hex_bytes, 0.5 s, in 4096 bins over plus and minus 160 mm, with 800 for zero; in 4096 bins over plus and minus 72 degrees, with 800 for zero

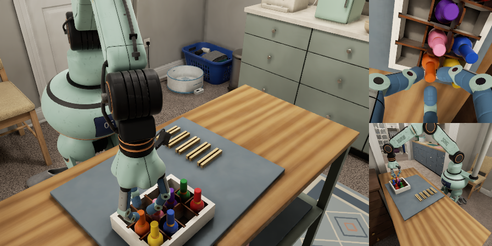R -79 475 414, -2 100 -1, 53 0 -85, 20, tips 0 -18 147, 15 9 146, -16 9 146. Base. Camera 586, 1 55 83, 100 -1 0

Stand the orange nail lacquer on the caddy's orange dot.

86056038C800800800A6880078880086A84280078D840800800800800
